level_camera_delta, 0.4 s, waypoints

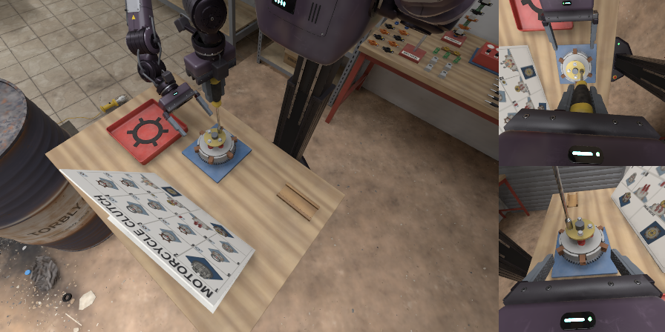R -153 602 487, 64 54 -55, -65 0 -76, 110. L -73 436 451, 0 100 0, 74 0 67, 29. Base. Camera 1539, 4 88 47, 100 -4 0

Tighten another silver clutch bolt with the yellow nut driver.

R500500500 L502500501500604500471 B500500500
